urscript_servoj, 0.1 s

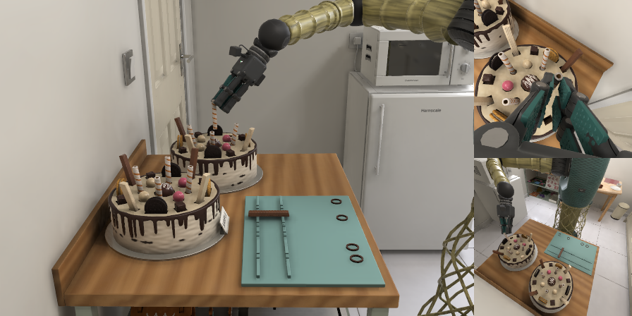R joints 122 88 53 126 -119 -50 46, 679 -458 187, 67 8 -73, 6 -100 -5, 10. Torso joints 703. Base. Camera 1002 799 512, -26 -90 -35, -96 28 -2
servoj([2.1246, 1.5321, 0.9320, 2.1974, -2.0742, -0.8770, 0.8066])
rq_move(231)
set_torso([0.703])
set_base([0.000, 0.000, 0.0000])

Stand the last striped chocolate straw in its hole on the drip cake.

servoj([2.1079, 1.5358, 0.9151, 2.1808, -2.0794, -0.8424, 0.8942])
rq_move(236)
set_base([0.000, 0.000, 0.0001])
